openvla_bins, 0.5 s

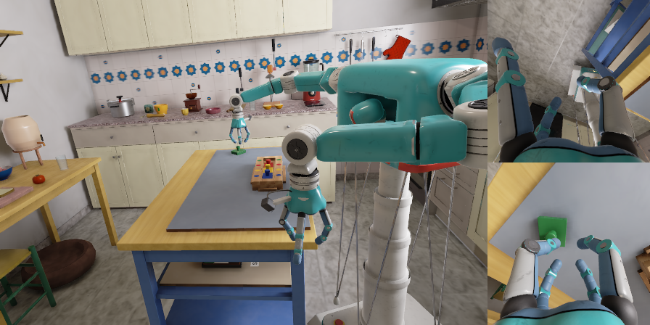R -19 -116 1606, 9 94 33, -1 33 -94, 37, tips 0 -26 123, 26 0 123, 0 25 123, -25 0 123. L 136 164 659, 9 94 33, -93 -4 37, 38, tips 0 25 123, 92 0 112, 0 -26 123, -96 0 109. Base. Camera 518, -9 -94 -34

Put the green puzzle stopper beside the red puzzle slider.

120 130 151 129 141 132 76 128 128 128 128 128 128 128 128 128 128 128 128 128 128 128 128 128 128 76 128 128 128 128 128 128 128 128 128 128 128 128 128 128 128
